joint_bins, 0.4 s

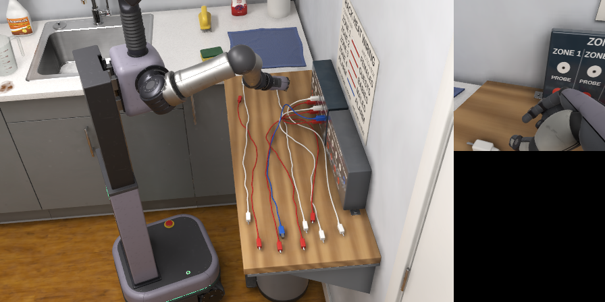R joints 117 18 35 108 18 40 6, 571 16 63, 32 63 -71, 89 -46 0, 11, tips 12 22 104, 13 57 105, 6 36 62, -8 34 55. Torso joints 846. Base. Camera -174 -1566 1328, 23 70 -68, 93 -35 -5

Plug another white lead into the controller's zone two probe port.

114 124 132 117 113 122 129 36 128 128 128 128 128 128 128 128 128 128 128 128 128 128 128 128
